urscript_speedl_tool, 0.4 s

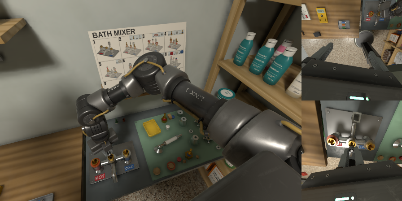R -197 618 310, 0 100 0, 78 0 63, 17. L -401 235 104, 0 100 0, 100 0 7, 110. Base. Head -27 43. Camera 766, 0 69 73, 100 0 0

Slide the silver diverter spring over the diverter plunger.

speedl(in_tool([0.001, 0.000, 0.025, 0.00, 0.00, 0.00]), a=5) # right
rq_move(231) # right
speedl(in_tool([0.000, 0.000, 0.000, 0.00, 0.00, 0.00]), a=5) # left
rq_move(0) # left
set_base([0.000, 0.000, 0.000])
set_head([0.00, 0.00])
